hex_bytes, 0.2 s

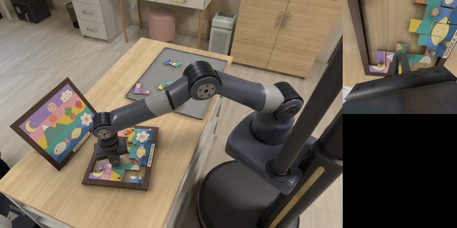R -217 805 504, 0 100 0, 95 0 30, 11. Base. Camera 1645, 0 72 69, 100 0 0

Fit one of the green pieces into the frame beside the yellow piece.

7FD7FF812800800800FF2800800800
